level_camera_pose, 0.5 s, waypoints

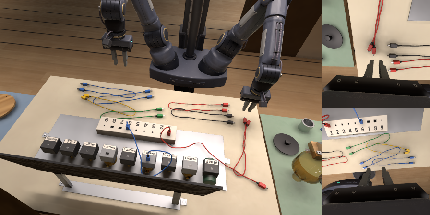R -156 543 724, 0 100 0, -99 0 14, 31. L 422 721 632, 1 100 7, -98 0 21, 15. Base. Camera 797, 2 75 66, 100 -3 0
R461636431500600500401500514031 L605680408501600507402500521015 B500500500

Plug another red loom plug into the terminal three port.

L609683409503599511402500521015
